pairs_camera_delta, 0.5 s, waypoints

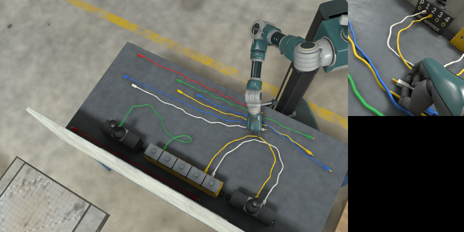R 451 72 1840, 34 37 86, -17 93 -34, 2, tips 17 33 106, 19 57 107, 7 43 73, -10 40 65, -22 39 59. Base. Camera 1760, -9 -38 -92

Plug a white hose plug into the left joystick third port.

position x=+0 y=+1 z=+0 grip=-1 thumb thumb_x=+1 thumb_y=+5 thumb_z=-2 index index_x=+1 index_y=-6 index_z=-2 middle middle_x=+0 middle_y=+0 middle_z=-3 ring ring_x=+0 ring_y=+1 ring_z=-3 little little_x=+0 little_y=+0 little_z=-1 | base forward=+0 left=+0 turn_left=+0.0
